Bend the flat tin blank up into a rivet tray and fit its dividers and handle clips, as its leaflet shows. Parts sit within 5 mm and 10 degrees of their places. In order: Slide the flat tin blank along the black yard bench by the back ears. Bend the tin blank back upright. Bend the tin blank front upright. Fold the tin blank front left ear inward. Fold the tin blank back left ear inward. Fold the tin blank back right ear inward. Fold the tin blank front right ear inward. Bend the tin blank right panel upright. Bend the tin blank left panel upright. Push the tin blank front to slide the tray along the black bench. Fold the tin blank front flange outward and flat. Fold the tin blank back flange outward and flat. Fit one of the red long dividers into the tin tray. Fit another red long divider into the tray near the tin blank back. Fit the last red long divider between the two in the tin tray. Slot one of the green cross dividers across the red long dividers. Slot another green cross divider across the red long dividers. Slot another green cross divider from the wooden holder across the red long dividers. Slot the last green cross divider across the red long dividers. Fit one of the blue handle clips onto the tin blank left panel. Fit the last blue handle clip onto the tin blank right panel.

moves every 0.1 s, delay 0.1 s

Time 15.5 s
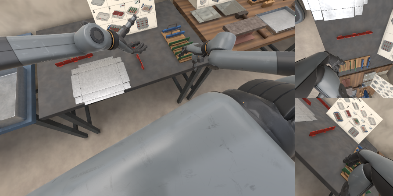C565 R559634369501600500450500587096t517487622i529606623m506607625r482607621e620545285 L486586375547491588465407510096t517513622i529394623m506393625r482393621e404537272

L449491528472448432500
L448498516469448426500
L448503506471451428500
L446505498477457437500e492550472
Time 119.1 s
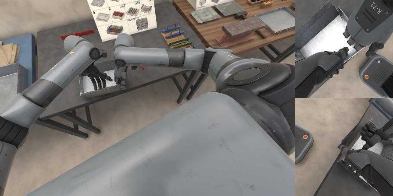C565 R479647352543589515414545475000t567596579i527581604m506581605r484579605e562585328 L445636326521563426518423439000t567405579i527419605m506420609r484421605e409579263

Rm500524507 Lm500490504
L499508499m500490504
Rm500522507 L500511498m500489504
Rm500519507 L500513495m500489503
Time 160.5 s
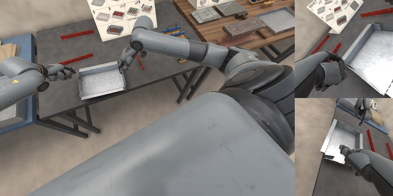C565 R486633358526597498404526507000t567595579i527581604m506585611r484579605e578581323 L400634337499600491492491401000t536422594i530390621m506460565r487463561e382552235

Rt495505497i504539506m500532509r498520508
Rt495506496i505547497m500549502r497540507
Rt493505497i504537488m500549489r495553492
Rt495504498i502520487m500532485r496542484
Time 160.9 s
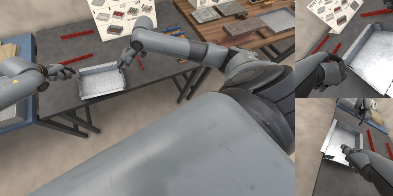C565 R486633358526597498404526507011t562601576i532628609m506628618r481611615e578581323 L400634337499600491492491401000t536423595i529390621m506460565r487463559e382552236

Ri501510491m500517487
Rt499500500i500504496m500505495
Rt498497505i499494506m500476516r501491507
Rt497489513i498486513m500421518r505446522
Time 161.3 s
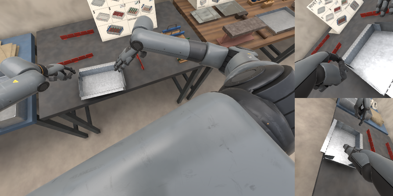C565 R486633358526597498404526507027t558603575i533641598m506650605r478643599e578581323 L400634337499600491492491401000t536423595i529390621m506460565r487463559e382552236

Rt490482516i497475519m500396478r509404498
Rt480481513m500423442r507412455
Rt482486508r503453443
Rt488494501i499491504
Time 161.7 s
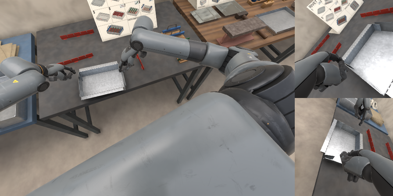C565 R486633358526597498404526507000t543584592i530617618m506540578r487539583e578581323 L400634337499600491492491401000t536423595i529390621m506460565r487463559e382552235

Rt497495502m500500494
Rt498497500m500501498r500501494
R502501502500499501500t499497502 L499499496
R505503508500497502500 L497500487499500500500
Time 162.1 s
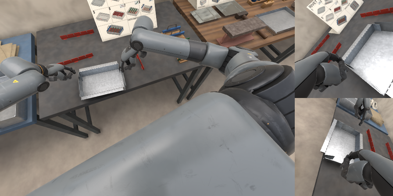C565 R486633358525597498404525507000t535578593i530610621m506540565r487537560e578581323 L400634337499600491492491401000t536423595i529390621m506460565r487463559e382552235

R507510513500494504500 L495504477497500500500
R508520516500490506500 L493512469496499500500
R506524514500489506500 L493518472496499500500
R503521508500492505500 L497520485496500500500
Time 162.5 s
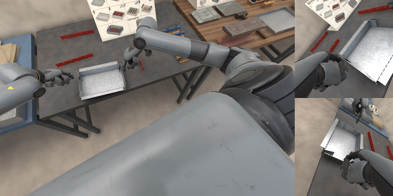C565 R489639364519598500402519496000t535577594i530610621m506541565r487538559e579582322 L397638327499599487493487401000t536423595i529390621m506460565r487463559e380551228

R500514503501495503500 L499515496
L500507501
R501501500
hold
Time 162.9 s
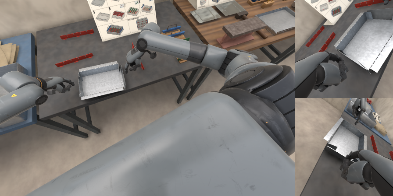C565 R489644365515599502402516489000t535577594i530610621m506541565r487538559e579583321 L397643325499599484493484401000t536423595i529390621m506460565r487463559e380553228

hold
hold
R498506500 L501504500
R497513500 L502508500
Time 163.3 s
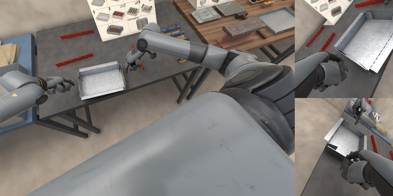C565 R489644366515599502402516490000t535577594i530610621m506541565r487538559e578583321 L397643325499599484493484401000t536423595i529390621m506460565r487463559e380553229

R496515500 L502511499
R494513500 L502512499
R494508499 L502511500
R493503498 L503509501
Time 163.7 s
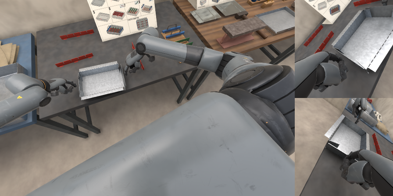C565 R487650366516599502402516490000t535577594i530610621m506541565r487538559e575585321 L398648324499599484493484402000t536423595i529390621m506460565r487463559e381556230

R493501498 L504505501e501502504
R494500498 L505502500e500499503
R494500498 L504500501
R495499499i500501500 L503500501
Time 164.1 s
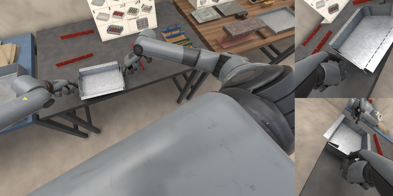C565 R485650365516599502402516490000t535577594i529609621m506541565r487538559e574586321 L400649325499599484493484401000t536423595i529390621m506460565r487463559e381556231

R497499499
L501500500
Ri500501499
hold
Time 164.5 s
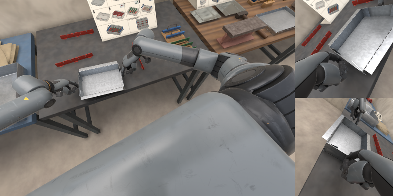C565 R483650364516599502402516490000t535577594i529610621m506541565r487538559e573586321 L400649325499599484493484401000t536423595i529390621m506460565r487463559e382556231

R502500500 L498499499
R504500501 L496498498
R506500502 L495491499
R507499502i500499500 L496483499
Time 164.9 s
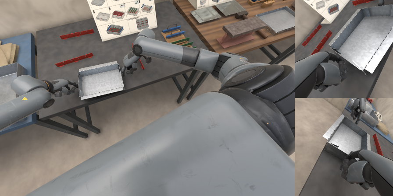C565 R485650365516599502402516490000t535577594i530611620m506541565r487538559e574586321 L399648325499599484493484401000t536423595i529390621m506460565r487463559e381555230

R507493502 L497471499
R506485501 L497465499
R506473501 L497469499
R505464501 L498480499
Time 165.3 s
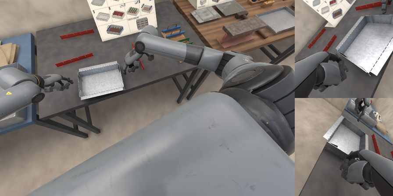C565 R487643365515599502402516490000t535577594i530610620m506541565r487538559e577583322 L398635324499599485493485401000t536423595i529390621m506460565r487463559e379548227

R504468501 L499491500
R503479500
R501490501 L500500500
R500496501
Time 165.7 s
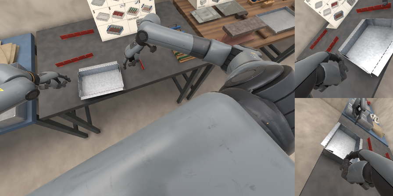C565 R489633366515599502402516490000t535577594i530610620m506541565r487538559e580579323 L397632324499599484493484401000t536423595i529390621m506460565r487463559e379547227

hold
hold
hold
Lt499506508m500501504
Lt496528523i500501501m500499523r500499501
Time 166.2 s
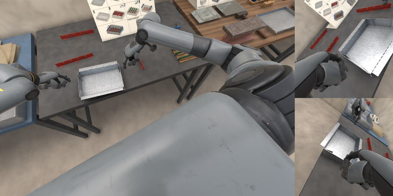C565 R489633366515599502402516490000t535577594i530610620m506541565r487538559e580579323 L397632324499599484493484401000t535424596i529390621m506460566r487463559e379547227

Lt491555530i500504503m500473552r500499504
Lt487571520i499506503m500440552r500499504
Lt486558506i500503502m500443532r500499505
Lt490537496m500464507r500498504
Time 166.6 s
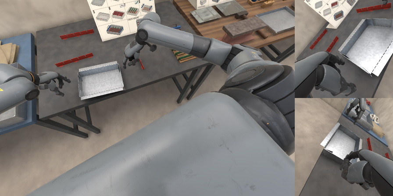C565 R489633366515599502402516490000t535577594i530610620m506541565r487538559e580579323 L397632324499599484493484401075t523494626i529395624m506411625r487462564e379547227

Lt494519496m500482500
Lm500490499
hold
Rt500499501
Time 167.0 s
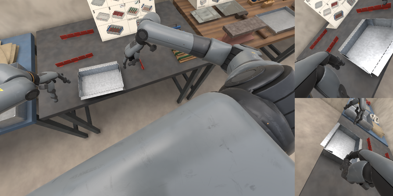C565 R489633366515599502402516490000t535577594i530610620m506541565r487538559e580579323 L397632324499599484493484401096t517512622i529396624m506394625r487460567e379547227

Rt499486514i500499501m500498510r500500501
Rt495459529i500497503m500508537r500501503
Rt488433528i500496503m500537554r500501504
Rt486434514m500559545r500501505
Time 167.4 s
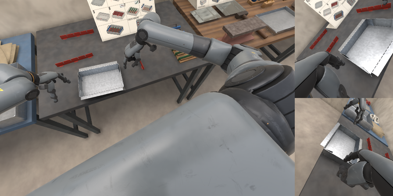C565 R489633366515599502402516490041t527526626i529607623m506560614r487539562e580579323 L397632324499599484493484401096t517513622i529396624m506393624r487460567e379547227

Rt487448499m500552521r500501504
Rm500534503r500502504
Rm500516499
Rm500507500r500501501
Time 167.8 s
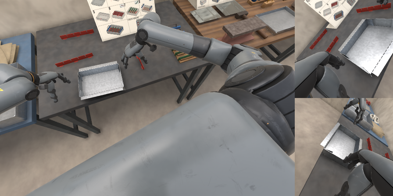C565 R489633366515599502402516490096t518489622i529606623m506605624r487540567e580579323 L397632324499599484493484401096t517513622i529396624m506393624r487460567e379547227

hold
hold
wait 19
R504498500500502500500t499510502i499492502m500497500 L496496491501499500500t500491502i500503501m500504500
R510495500500506501500t499515502i499486502m500491500 L491491481502497500500t500485502i499508501m500509500
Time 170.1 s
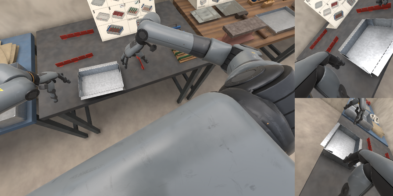C565 R489633366516599502402516491096t517490622i529604624m506606625r487541567e580579322 L397632323499599485493485401096t517511622i529397624m506394624r487460567e379546225

R517490500500510502500t500517501i499485501m500489500 L484485468504496500500t500484501i499511500m500512500
R524486500500514503500t500512500i499489500m500489500 L480480457505495500500t500488500i499509499m500512500
R527484500501516504500t500511500i499490500m500488500 L478478452505495500500t500490500m500512500
R528485501501517504500t500512500i499489500m500488500 L478478451505494499500t500488500i499506499m500512500
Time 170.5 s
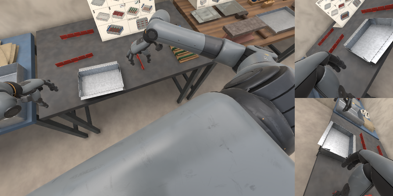C565 R498627366511599500401511510065t517508624i527586625m506592625r487541567e591576317 L389624307500600492500492400067t517493624i528410625m506410624r487460567e379537205

R528485502501517503500t500515500i499489500m500488500 L478479452505494499500t500485500i499511500m500512500
R528485502500517503500t500512500i499489500m500488500 L479480454505495500500t500488500i499512500m500512500
R528485502500516503500t500509500i499487500m500488500 L484484464503496500500t500491500i499512500m500512500
R528485502501516503500t500507500i499494500m500488500 L490489475502497500500t500492500i499512500m500512500
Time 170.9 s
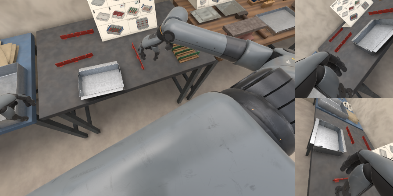C565 R510621367506600499406506535034t517523624i526572625m506576625r487541567e603570308 L380615288500600499508499400037t517478624i526423625m506425625r487460567e387524186

R527486502501516503500t500502500i499494500 L495495489t500498500i499512500m500505500
R525487502500516503500t500503500m500494500e518488478 L498499497t500497500i499506500m500505500
R519490502500512502500t500502499i500496499m500498499 Lt500498499i500501499m500502499
R512493501500507501500t501510497i500494498m500496498r500500498 Lt501488497i500504498m500506498r500500498
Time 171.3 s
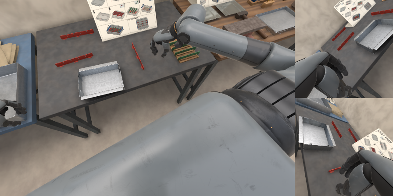C565 R520615367501600499416501554023t517527624i525565625m506567625r487541567e610565299 L379614285500600500509500400024t517473624i525433625m506433624r487460567e388521183

R506497500500504501500t500501500i500500499m500498500r500499500 Lt500499500i500501500m500501500r500500501
Ri500502501m500499501 Lt500493499i500504500m500503500r500500499
Ri500503501r500500501 Lt501488496i499508499m500506498r500500497
Lt500501500i500499500m500500501r500500501
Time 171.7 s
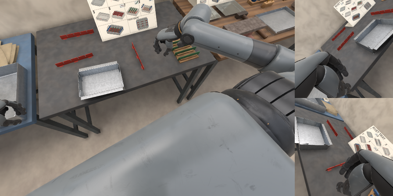C565 R522614367500600499418500557020t517529623i525566625m506565625r487540567e611565297 L379614285500600500509500400009t518464622i525438624m506438623r487460565e388521183

Lt499508502m500497501r500500502 B501500499
B507500494
B518500485
B532499472
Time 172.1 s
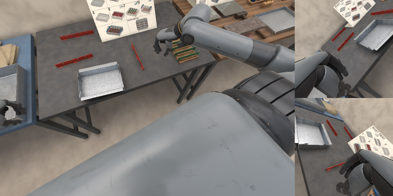C565 R521614368500600500418500557021t517529624i525566625m506565625r487540567e610566299 L379614285500600500509500400020t517471623i525434624m506435624r487460567e388522185

R499502505 B544498462
R499503505 L499503506 B553498455
L500502505 B559497452
B562497449
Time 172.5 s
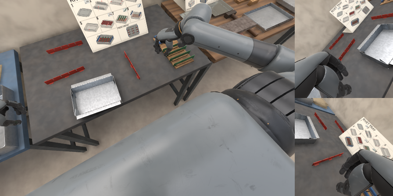C565 R522614367500600499418500557021t517529624i525566625m506565625r487540567e612565296 L379614285500600500509500400020t516471624i525434624m506435624r487460567e391522178

B562497449
R502500500 B558497453
B553498457
B543498465
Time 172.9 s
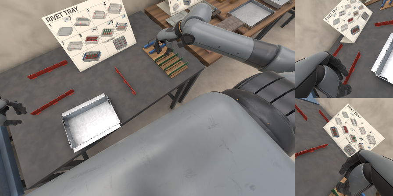C565 R522614367500600499418500557021t517529624i525566625m506565625r487540567e612565296 L380614285500600499509499400021t516471624i525434624m506435624r487460567e389522183

R501499498501500500500 B532499475
R501498497 B519499484
R500497496 L501498495
hold
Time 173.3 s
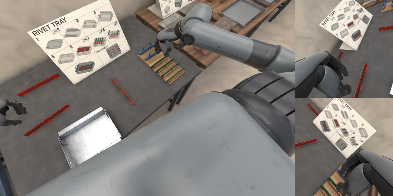C565 R522615367500600500418500557021t517529624i525566625m506565625r487540567e612565296 L379614284500600499509499400021t516471624i525434624m506435624r487460567e389522183

hold
L500499499
hold
hold
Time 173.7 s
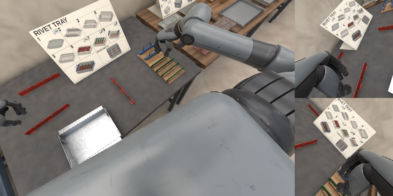C565 R522614367500600500418500557021t517529624i525566625m506565625r487540567e611565297 L379614285500600500509500400021t516471624i525434624m506435624r487460567e388522184

hold
hold
hold
hold
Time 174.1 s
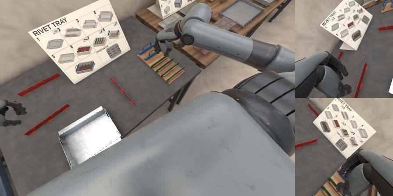C565 R522614368500600500418500557021t517529624i525566625m506565625r487540567e611565297 L379614285500600500509500400021t516471624i525434624m506435624r487460567e388522184

L496503509500498500500
L490505518501495500500
L483509530501492501500
L478512539501490501500
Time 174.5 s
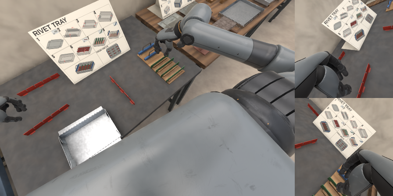C565 R522614367500600500418500557021t517529624i525566625m506565625r487540567e611565297 L375616292500600500516500401021t516471624i525434624m506435624r487460567e384527189

L476514545502488501500
L475514547502488501500
L475513546502488501500
L475512546502487501500
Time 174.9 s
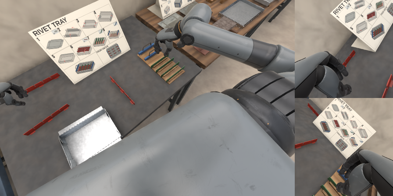C565 R522614367500600500418500557021t517529624i525566625m506565625r487540567e611565297 L364622311499600502533502405021t516471624i525434624m506435624r487460567e379540204

L475513546502487502500e498527542
L475514546502488502500
L475513547502488502500
L475514546502489501500
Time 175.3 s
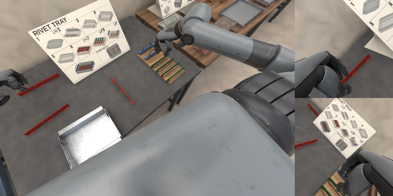C565 R522614367500600500418500557021t517529624i525566625m506565625r487540567e611565297 L353628331498600504549505413021t516471624i525434624m506435624r487460567e379552224

L477519542502490501500
L481525535501492502500
L488525522501494502500
L495521509501496501500
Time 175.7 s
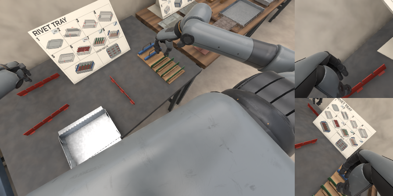C565 R522614367500600500418500557021t517529624i525566625m506565625r487540567e611565297 L346638346496600505559506420021t516471624i525434624m506435624r487460567e387562242

L498513501
L499504500501499501500
hold
hold
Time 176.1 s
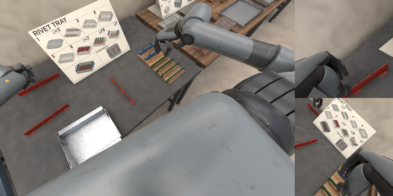C565 R522614367500600500418500557021t517529624i525566625m506565625r487540567e611565297 L345641347496600505561507421021t516471624i525434624m506435624r487460567e388565244

L501506498
L501513497500501500500e502503501
L501519497500502500500
L501519498t500496500i500501500m500502500
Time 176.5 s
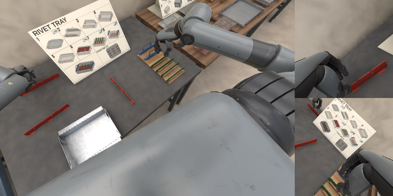C565 R522614367500600500418500557021t517529624i525566625m506565625r487540567e611565297 L345646346496600505560507420021t516471624i525434624m506435624r487460567e389566244

L502519499t500494500i500503500m500504500
L501514500
L501507500t500495500i500503500m500504500
Lt500496500i500503500m500504500
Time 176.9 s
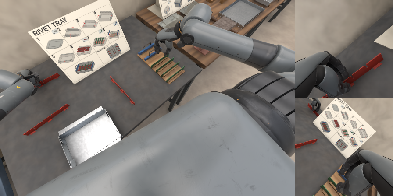C565 R522614367500600500418500557021t517529624i525566625m506565625r487540567e611565297 L346652345496600505560507420011t517465624i525437624m506439624r487460567e392570246

Lt500496500i500503500m500504500
L500500500t500495500i500503500m500504500
Lt500495500i500503500m500504500
Lt500496500i500504500m500505500
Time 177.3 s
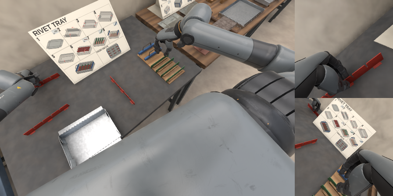C565 R522614367500600500418500557021t517529624i525566625m506565625r487540567e611565297 L346652345496600505560507420002t517460624i525441624m506444624r487460567e392570246

L500500500t500500499m500499500
Li500504501m500499500
L500499500
L500492500t502485495i500505497m500508497r500500499
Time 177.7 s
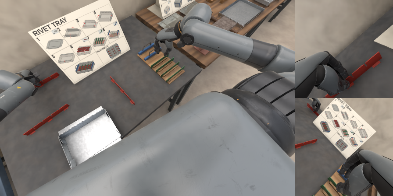C565 R522614367500600500418500557021t517529624i525566625m506565625r487540567e611565297 L346652345496600505560507420001t516461623i524444626m506443625r487460567e392570246

L500481499t504470488i499512494m500515493r500500497
L501469498t506462479i499516491m500519489
L504462494t506465480i498519491r500500497
L515467483m500519489r500500497e481476471
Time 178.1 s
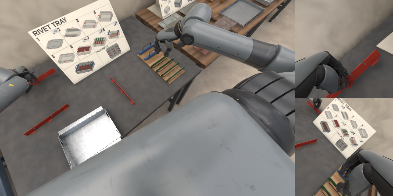C565 R522614367500600500418500557021t517529624i525566625m506565625r487540567e611565297 L346641344495600506560507420000t516456623i524443624m506445624r487460564e386564240

L526478470r500500497e482481460
L533490462r500500497e487489455
L537497461e491491460
L542500466500503499500t506467481r500499497e495494465
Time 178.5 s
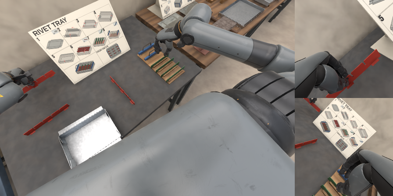C565 R522614367500600500418500557021t517529624i525566625m506565625r487540567e611565297 L360634330495600506560508420000t516456622i524443624m506445625r487460560e380558223

L546501473500506499500e497494473
L549500480499508499500e499497481
L552500484499510499500i498520490r500499498e500499486
L553500486499510500500e500500490
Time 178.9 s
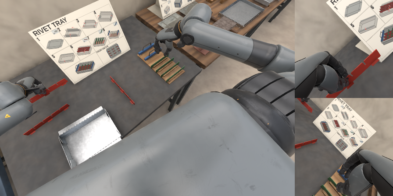C565 R522614367500600500418500557021t517529624i525566625m506565625r487540567e611565297 L381634321496600506550507414000t516456623i524443624m506445624r487458557e380556213

L553500487500510500500e500500493
L552499486500510499500e501503495
L552498487500510499500
L553499487499511499500
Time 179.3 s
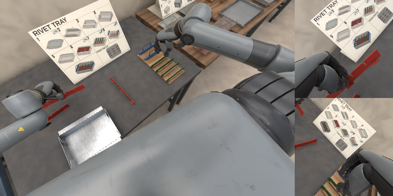C565 R522614367500600500418500557021t517529624i525566625m506565625r487540567e611565297 L404633315497600507537508407000t516456623i524444624m506445624r487458556e380558210

L552499487499510500500
L552498487500510500500
L550498487500510499500
L538499490500508499500e502507506
